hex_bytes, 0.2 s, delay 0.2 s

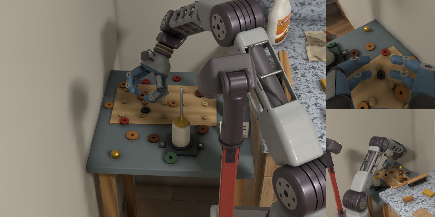R -94 1053 1324, -45 71 -54, -77 0 64, 39, tips 18 -28 131, 18 27 130, -18 27 130, -18 -27 130. Camera 1118, -1 64 77, 100 2 0

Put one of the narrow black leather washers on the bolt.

7578098B7800800800B0E800800800800800800800800800800800800
